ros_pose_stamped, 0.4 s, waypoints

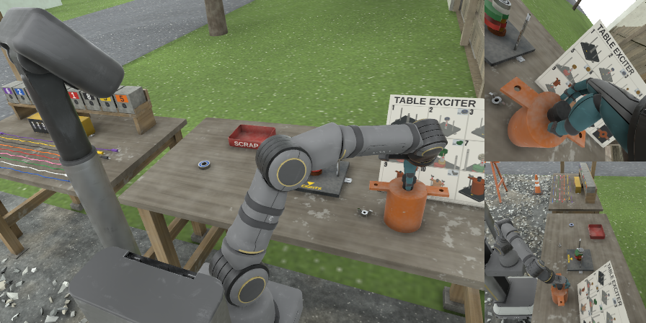R 464 -308 962, 0 0 -100, 100 -1 0, 47, tips 12 8 104, 20 68 105, 5 68 105. Base. Camera -332 -270 1532, 73 41 -54, 41 -90 -13
pose: {position: {x: 0.4637, y: -0.3082, z: 0.9616}, orientation: {x: 0.710, y: 0.704, z: 0.003, w: 0.001}}
gripper: {position: 0.0468}
thumb: {thumb_x: 0.0125, thumb_y: 0.0081, thumb_z: 0.1043}
index: {index_x: 0.0202, index_y: 0.0676, index_z: 0.1053}
middle: {middle_x: 0.0050, middle_y: 0.0676, middle_z: 0.1054}
base: {forward: 0.0000, left: 0.0000, turn_left: 0.000}

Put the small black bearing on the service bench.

pose: {position: {x: 0.4633, y: -0.3082, z: 0.9677}, orientation: {x: 0.710, y: 0.704, z: 0.002, w: 0.000}}
gripper: {position: 0.0559}
thumb: {thumb_x: 0.0124, thumb_y: 0.0048, thumb_z: 0.1043}
index: {index_x: 0.0202, index_y: 0.0733, index_z: 0.1052}
middle: {middle_x: 0.0050, middle_y: 0.0737, middle_z: 0.1053}
base: {forward: 0.0000, left: -0.0001, turn_left: 0.000}
